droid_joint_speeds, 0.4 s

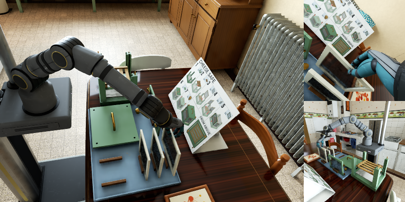R joints 36 45 -1 71 37 39 -61, 572 -282 202, 0 0 -100, 100 2 0, 4, tips 13 32 105, 18 49 105, 3 48 105. Torso joints 576. Base. Camera 311 -773 889, 23 69 -69, 97 -24 8

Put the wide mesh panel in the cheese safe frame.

[-0.16, -0.37, -0.15, -0.21, -0.23, 0.49, 0.45, 1.00, 0.000, 0.000, 0.000, 0.000, 0.000, 0.000, 0.000, 0.000, 0.000, 0.000, 0.000, 0.000, 0.000]
